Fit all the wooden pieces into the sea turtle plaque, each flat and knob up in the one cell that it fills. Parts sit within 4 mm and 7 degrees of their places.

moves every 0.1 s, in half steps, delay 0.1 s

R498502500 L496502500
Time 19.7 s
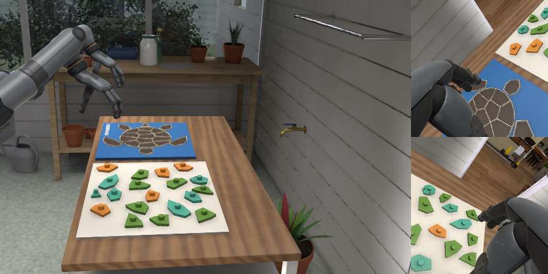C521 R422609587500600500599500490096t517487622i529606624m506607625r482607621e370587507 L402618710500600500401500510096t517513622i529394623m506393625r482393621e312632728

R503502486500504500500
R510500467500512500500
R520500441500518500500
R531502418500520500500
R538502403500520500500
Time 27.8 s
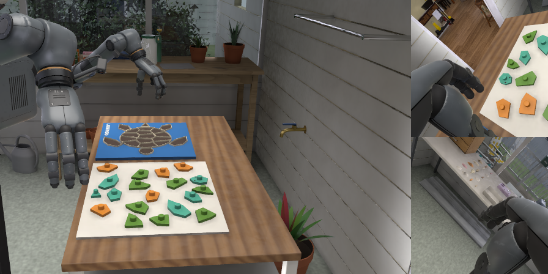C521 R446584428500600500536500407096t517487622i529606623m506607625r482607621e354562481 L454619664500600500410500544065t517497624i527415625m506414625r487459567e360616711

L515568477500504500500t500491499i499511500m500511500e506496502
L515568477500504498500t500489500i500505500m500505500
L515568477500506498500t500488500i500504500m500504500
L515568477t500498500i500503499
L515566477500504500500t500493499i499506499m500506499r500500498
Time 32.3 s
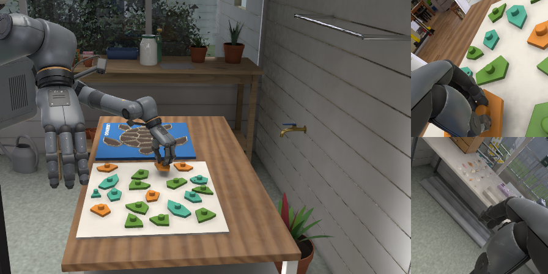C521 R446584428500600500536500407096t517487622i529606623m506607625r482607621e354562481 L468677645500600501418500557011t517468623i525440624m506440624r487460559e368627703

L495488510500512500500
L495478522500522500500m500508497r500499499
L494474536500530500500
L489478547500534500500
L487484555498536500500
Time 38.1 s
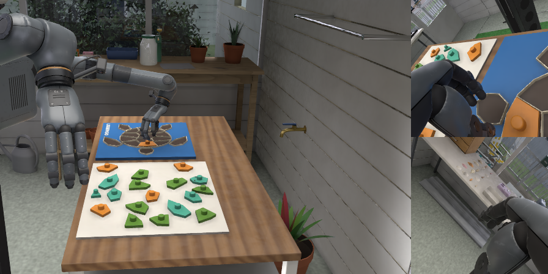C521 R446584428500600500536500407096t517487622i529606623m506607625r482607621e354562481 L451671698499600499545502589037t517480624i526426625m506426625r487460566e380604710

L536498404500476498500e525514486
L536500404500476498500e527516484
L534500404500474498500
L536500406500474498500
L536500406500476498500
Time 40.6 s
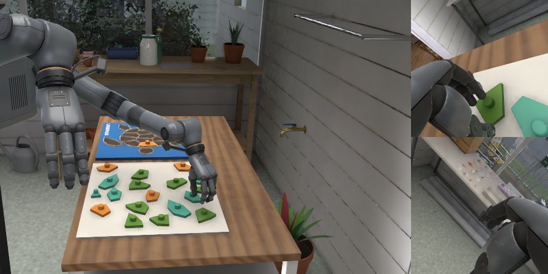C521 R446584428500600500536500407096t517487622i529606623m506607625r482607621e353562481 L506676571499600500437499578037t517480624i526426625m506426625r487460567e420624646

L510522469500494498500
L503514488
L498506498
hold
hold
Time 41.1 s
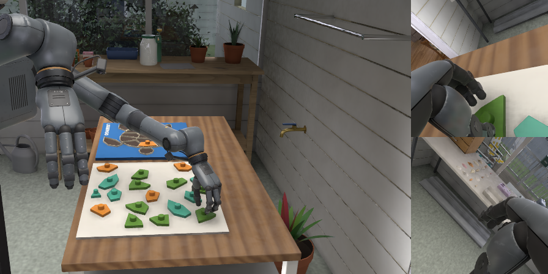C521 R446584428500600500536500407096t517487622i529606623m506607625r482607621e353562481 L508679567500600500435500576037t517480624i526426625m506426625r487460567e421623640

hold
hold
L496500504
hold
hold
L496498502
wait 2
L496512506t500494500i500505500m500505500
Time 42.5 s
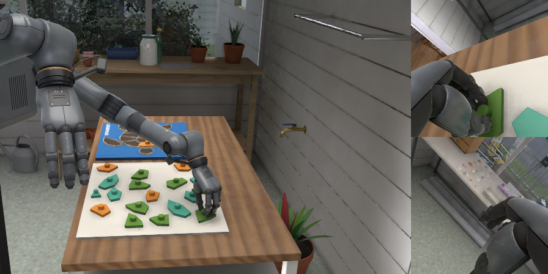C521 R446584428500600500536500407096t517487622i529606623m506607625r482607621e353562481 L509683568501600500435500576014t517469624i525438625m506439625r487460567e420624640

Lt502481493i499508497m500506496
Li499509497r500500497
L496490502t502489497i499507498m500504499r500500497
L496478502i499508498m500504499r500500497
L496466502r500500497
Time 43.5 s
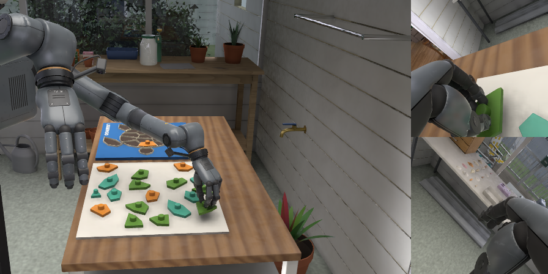C521 R446584428500600500536500407096t517487622i529606623m506607625r482607621e353562481 L509676569501600500435500576012t517467623i525437625m506440624r487459558e421623642

L489486519500494500500r500499499
L485474543500486500500e498500538
L480472569500482500500t502488496r500499499
L475476590500478500500t502486496i499509497m500505498r500499499
L470488602498476500500t503484495i499510497m500506498
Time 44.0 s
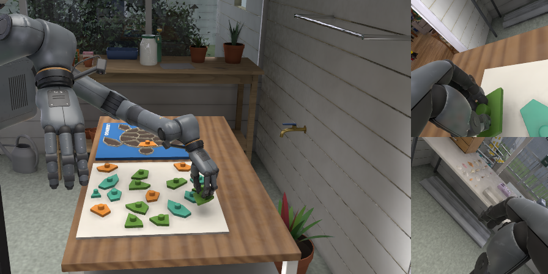C521 R446584428500600500536500407096t517487622i529606623m506607625r482607621e353562481 L505671582501600500426500567012t517467623i525437625m506440624r486457557e417625658

L469498608500478500500t503483494i499511496m500506497
L469502610500478500500
L469502610500476500500
L469502610500476500500
L469502610500478502500
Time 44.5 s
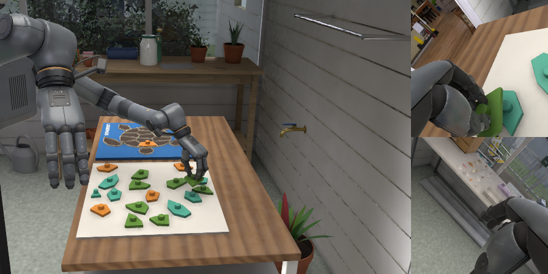C521 R446584428500600500536500407096t517487622i529606623m506607625r482607621e353562481 L497670611502600500413502549011t517466623i525437624m506440623r486457556e403627682

L471502610500478502500
L469502610500478500500
L469502610500478500500
L469500610500476500500e451478549
L469500610500476500500
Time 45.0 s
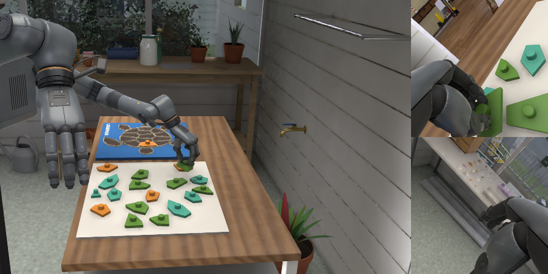C521 R446584428500600500536500407096t517487622i529606623m506607625r482607621e353562481 L488670641502600499405502530011t517466623i525437624m506440623r486457556e386622699

L469502610500478500500
L469502610500478500500
L469502608502476500500
L469502608502476500500
L469502610500478500500
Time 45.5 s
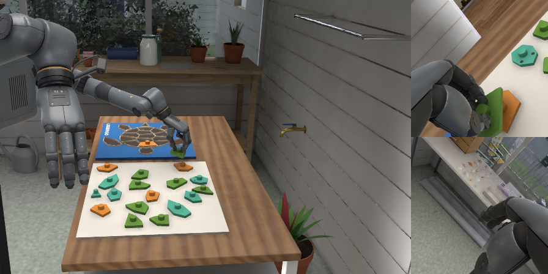C521 R446584428500600500536500407096t517487622i529606623m506607625r482607621e354562481 L480670671502600500400502509011t517466623i525437624m506440623r486457556e369617709

L469502608500478500500
L469502608502476500500t502487496i499510497m500504499
L469502608502476500500t502489497i499509497
L467502608500478500500t502487496i499510497
L469502608500478500500t502488496i499509497e476488505
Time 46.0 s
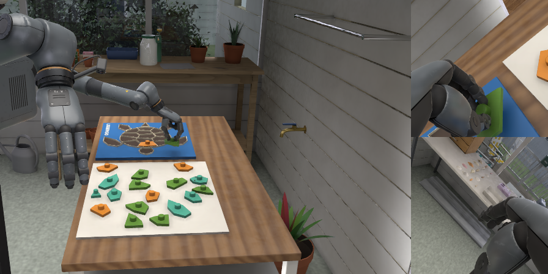C521 R446584428500600500536500407096t517487622i529606623m506607625r482607621e354562481 L472670701503600500401503487012t517467623i525437625m506440624r486457556e354615711

L469502608502478500500t502489497m500503499
L469500608502478500500
L469502608500478500500t502488496
L469504608500476500500
L468508604502478500500
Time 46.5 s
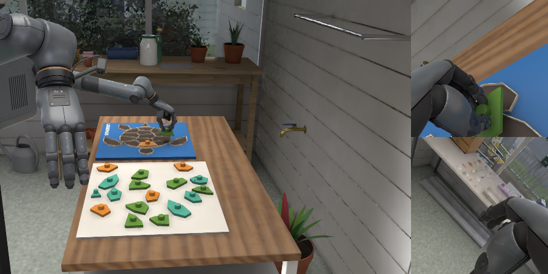C521 R446584428500600500536500407096t517487622i529606623m506607625r482607621e353562481 L463671730503600500406503466012t517467623i525437624m506440624r486457556e347613712

L473516590502482500500t502486496i499510497m500504498
L478524571500486500500t502488496i499509497m500503498
L487528547t502486496i499510497m500504498
L492530525502498500500t502488497i499509497m500503499
L495520508t502489497e514504499
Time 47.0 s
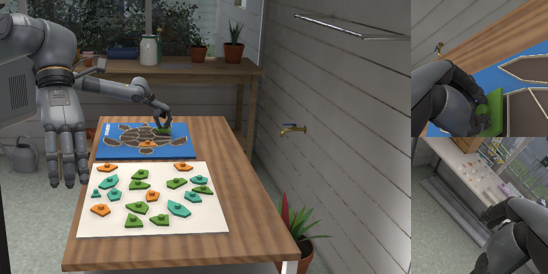C521 R446584428500600500536500407096t517487622i529606623m506607625r482607621e353562481 L459677747503600501410503457012t517467623i525437624m506440624r486457556e347615711

Le508500500
hold
hold
hold
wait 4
L496506498
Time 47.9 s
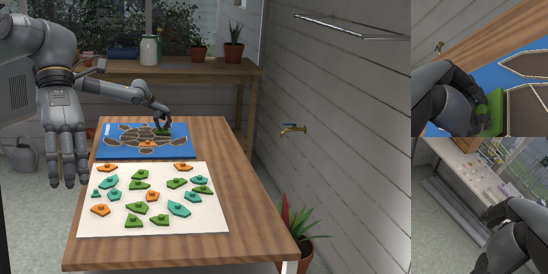C521 R446584428500600500536500407096t517487622i529606623m506607625r482607621e353562481 L458677748503600502410503457012t517467623i525437624m506440624r486457556e347614711

L496512498500502500500
L496514498
L498514498
L498512500
L498510500
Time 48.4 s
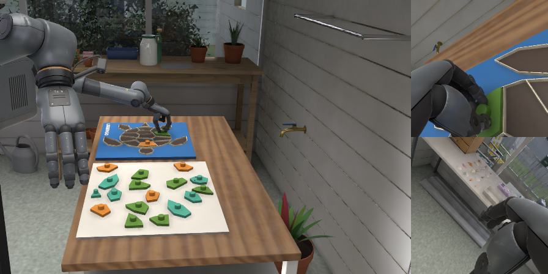C521 R446584428500600500536500407096t517487622i529606623m506607625r482607621e353562481 L458681747503600502409503458012t517467623i525437624m506440624r486457556e348616711

hold
Lt502488496
Lt502486496i499510497m500504499
Lt502485495i499511496m500505498
Lt502488496i499509497m500504498
Lt501496499i500503499m500501499
L498502500t500501500i500499500m500499500
Lt500502500i500499500m500499500
Lt500502500i500498500m500498500
Lt500503500i500498500m500497500
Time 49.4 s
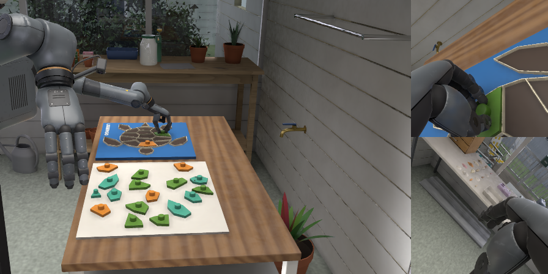C521 R446584428500600500536500407096t517487622i529606623m506607625r482607621e353562481 L458681747503600502409503458015t517468623i525436625m506438624r486457556e348616711

L498498500t500507500i501495500m500493500r500501502
L496486500t500514500i501491500m500489500r500501505
L498472498t500511500i501493500r500503506
L501464486500496500500t500506500r500502506
L504464472500492500500t500501501r500501505
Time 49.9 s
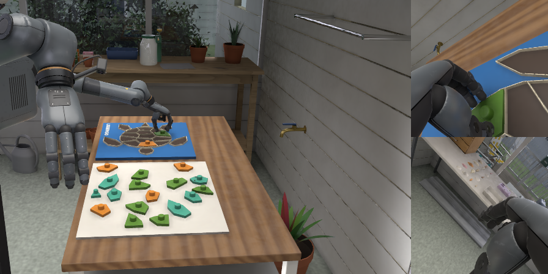C521 R446584428500600500536500407096t517487622i529606623m506607625r482607621e354562481 L458677747503600502410503457037t516481623i526427625m506427624r487460562e347614711

L511468449500490500500m500500501r500500504
L516474429500488500500
L521484411500486500500e526520492
L524496398500486500500e536522492
L526500396500486500500
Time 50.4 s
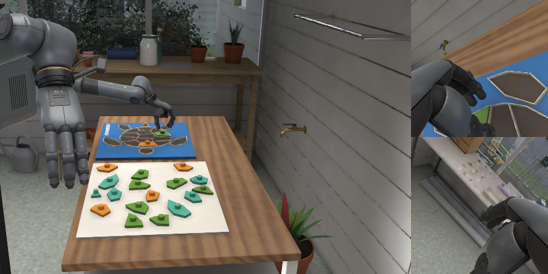C521 R446584428500600500536500407096t517487622i529606623m506607625r482607621e354562481 L463670729502600502415503447038t516481624i526426625m506426625r487460567e349618710

L526500396498486500500
L526500394498486500500
L524500394500486500500
L524500394500486502500e573524477
L524500394498486502500e580524471
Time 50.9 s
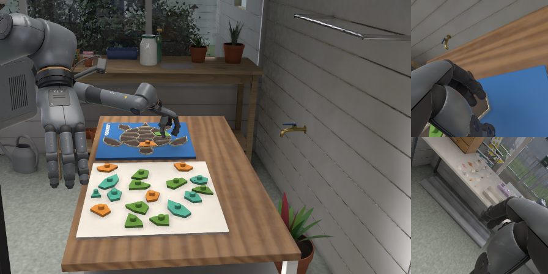C521 R446584428500600500536500407096t517487622i529606623m506607625r482607621e354562481 L471670700502600502423503436038t516481624i526426625m506426625r487460567e361626705

L526500396498486500500e582528463
L526502396498486500500e583530453
L524502394498486500500e585530445
L524500394498486500500
L524500396500486502500
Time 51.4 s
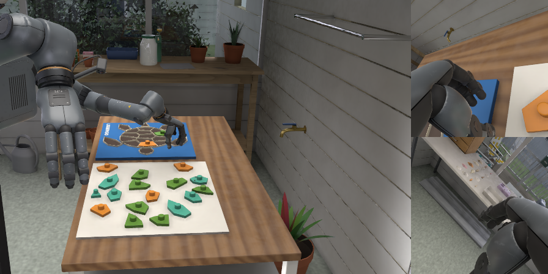C521 R446584428500600500536500407096t517487622i529606623m506607625r482607621e353562481 L478670674501600502432502427038t516481624i526426625m506426625r487460567e377632697

L526500394500486502500
L524500394498486500500
L524500394498486500500
L524500396498486500500
L524500396498486500500e566496404
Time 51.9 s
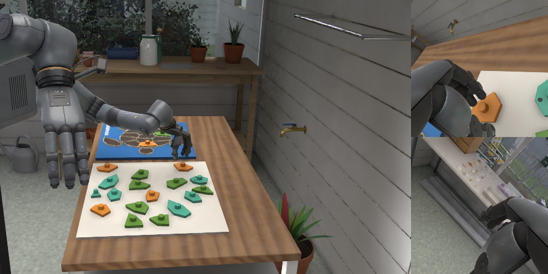C521 R446584428500600500536500407096t517487622i529606623m506607625r482607621e353562481 L486670642500600501444501417038t516481624i526426625m506426625r487460567e399639672

L524502396500486500500
L524504394500486500500
L524514394498486500500
L524524398498488500500
L520530409500490498500
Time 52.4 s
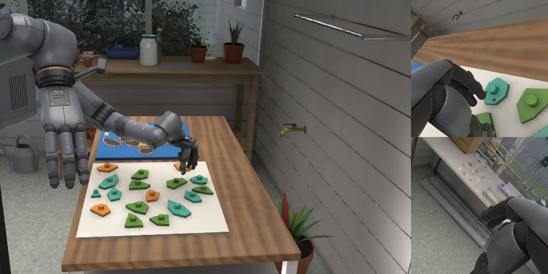C521 R446584428500600500536500407096t517487622i529606623m506607625r482607621e353562481 L494672614499600501456500410038t516481624i526426625m506426625r487460567e412635644

L515528423500492498500
L509524445498494500500
L504520466
L501512486
L498504498500500498500
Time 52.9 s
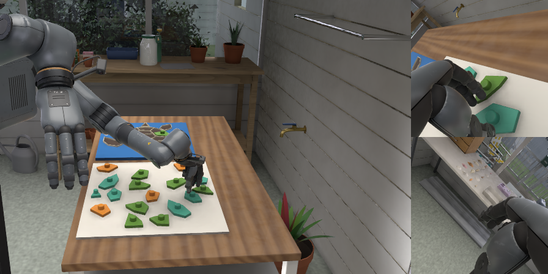C521 R446584428500600500536500407096t517487622i529606623m506607625r482607621e353562481 L498679597499600501461500408038t516481624i526426625m506426625r487460567e414630629

hold
hold
hold
hold
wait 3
L496514502t500492500i499505500m500506500
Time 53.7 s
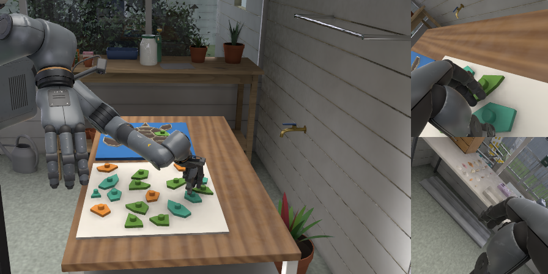C521 R446584428500600500536500407096t517487622i529606623m506607625r482607621e353562481 L499679598500600501462501408038t516481624i526426625m506426625r487460567e414630629

L494528502t500487500i499511500m500512500
L494524500t500486500i499512500m500513500
L496514502t500494499i499507500m500505499
L496506502t501493498i500504499m500504498r500500499
Lt502487496i500506498m500506497r500500497
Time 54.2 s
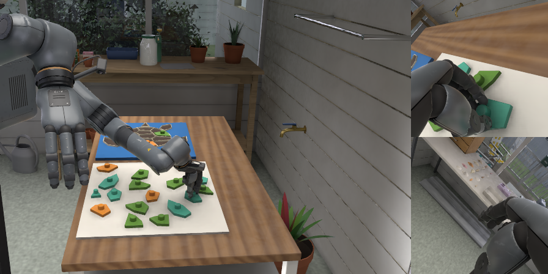C521 R446584428500600500536500407096t517487622i529606623m506607625r482607621e353562481 L498684598500600501462501408015t516469624i525437625m506438625r487460567e414631629

Lt503480493i499509497m500509496
Lr500500497
L496492502i499510497m500509497r500500497
L496480502t502482494r500500497
L498466502r500500497
